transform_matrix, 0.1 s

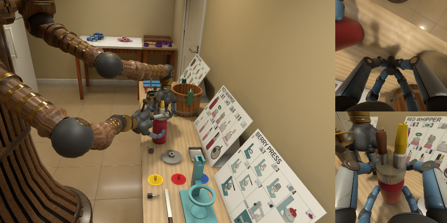R 671 176 128, 62 71 -32, 38 -64 -67, 96, tips 0 -58 178, 58 1 178, 5 57 178, -56 -6 178. L 689 343 68, -1 0 -100, -98 20 1, 25, tips 0 23 178, 22 0 178, 0 -22 177, -22 0 178. Base. Camera 725 -922 783, -1 88 -47, 100 4 6
right matrix: 0.683 0.378 0.625 0.671 -0.296 -0.639 0.710 0.176 0.668 -0.670 -0.325 0.128; gripper: 0.096; thumb: 0.000 -0.058 0.178; index: 0.058 0.001 0.178; middle: 0.005 0.057 0.178; ring: -0.056 -0.006 0.178
left matrix: -0.203 -0.979 -0.008 0.689 -0.979 0.203 0.000 0.343 0.002 0.008 -1.000 0.068; gripper: 0.025; thumb: 0.000 0.023 0.178; index: 0.022 0.000 0.178; middle: 0.000 -0.022 0.177; ring: -0.022 0.000 0.178
base: 0.000 0.000 0.000

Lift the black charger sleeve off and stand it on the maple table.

right matrix: 0.677 0.385 0.628 0.671 -0.301 -0.633 0.713 0.176 0.672 -0.672 -0.313 0.127; gripper: 0.081; thumb: 0.002 -0.038 0.172; index: 0.030 -0.017 0.168; middle: -0.017 0.030 0.168; ring: -0.030 0.017 0.168
left matrix: -0.203 -0.979 -0.005 0.690 -0.979 0.203 0.000 0.342 0.001 0.005 -1.000 0.062; gripper: 0.010; thumb: 0.000 0.015 0.174; index: 0.011 0.001 0.173; middle: 0.001 -0.011 0.172; ring: -0.010 0.000 0.172
base: 0.000 0.000 -0.001
